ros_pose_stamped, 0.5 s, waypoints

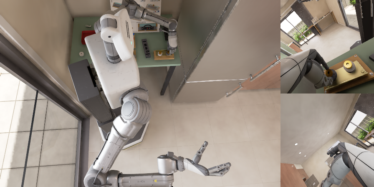R 313 -531 469, 96 24 13, 18 -91 37, 104, tips 9 -10 133, 25 112 135, 7 113 135, -11 113 131. L 559 258 59, 0 0 -100, 18 98 0, 14, tips 15 -29 134, 17 -71 136, 7 -47 80, -11 -43 71. Base. Camera -22 -415 1263, 16 32 -93, 92 -39 2
right_pose: {position: {x: 0.3128, y: -0.5313, z: 0.4694}, orientation: {x: 0.626, y: 0.203, z: 0.751, w: 0.051}}
right_gripper: {position: 0.1037}
right_thumb: {thumb_x: 0.0088, thumb_y: -0.0099, thumb_z: 0.1331}
right_index: {index_x: 0.0249, index_y: 0.1122, index_z: 0.1349}
right_middle: {middle_x: 0.0065, middle_y: 0.1127, middle_z: 0.1353}
right_ring: {ring_x: -0.0114, ring_y: 0.1131, ring_z: 0.1313}
left_pose: {position: {x: 0.5593, y: 0.2577, z: 0.0590}, orientation: {x: -0.089, y: -0.996, z: 0.001, w: 0.001}}
left_gripper: {position: 0.0140}
left_thumb: {thumb_x: 0.0150, thumb_y: -0.0289, thumb_z: 0.1344}
left_index: {index_x: 0.0166, index_y: -0.0712, index_z: 0.1356}
left_middle: {middle_x: 0.0068, middle_y: -0.0468, middle_z: 0.0802}
left_ring: {ring_x: -0.0108, ring_y: -0.0431, ring_z: 0.0713}
base: {forward: 0.0000, left: 0.0000, turn_left: 0.000}

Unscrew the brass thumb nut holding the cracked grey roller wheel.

right_pose: {position: {x: 0.3127, y: -0.5313, z: 0.4695}, orientation: {x: 0.626, y: 0.203, z: 0.752, w: 0.052}}
left_pose: {position: {x: 0.5592, y: 0.2578, z: 0.0586}, orientation: {x: -0.084, y: -0.996, z: -0.003, w: 0.001}}
left_gripper: {position: 0.0000}
left_thumb: {thumb_x: 0.0163, thumb_y: -0.0419, thumb_z: 0.1319}
left_index: {index_x: 0.0183, index_y: -0.0583, index_z: 0.1332}
left_middle: {middle_x: 0.0068, middle_y: -0.0468, middle_z: 0.0783}
left_ring: {ring_x: -0.0108, ring_y: -0.0441, ring_z: 0.0693}
